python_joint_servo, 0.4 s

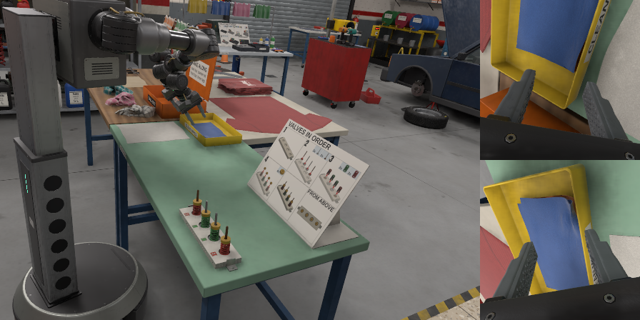R joints 86 -5 -119 87 -72 -34 -70, 562 -35 118, 51 -13 -85, -82 21 -53, 54. L joints 87 25 -121 97 -38 -33 49, 613 159 119, 52 -13 -85, -82 21 -53, 53. Torso joints 843. Base. Camera -495 -1384 697, 65 64 -41, 73 -67 11
right.servo_j([1.493, -0.090, -2.076, 1.519, -1.252, -0.585, -1.218])
right.gripper.move(0.054)
left.servo_j([1.515, 0.433, -2.111, 1.690, -0.661, -0.571, 0.864])
left.gripper.move(0.053)
torso.move(0.843)
base.move(0.000, 0.000, 0.000)

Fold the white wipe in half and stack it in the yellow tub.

right.servo_j([1.620, -0.133, -2.110, 1.660, -1.292, -0.492, -1.045])
right.gripper.move(0.056)
left.servo_j([1.596, 0.474, -2.088, 1.832, -0.769, -0.587, 0.968])
left.gripper.move(0.056)
torso.move(0.844)
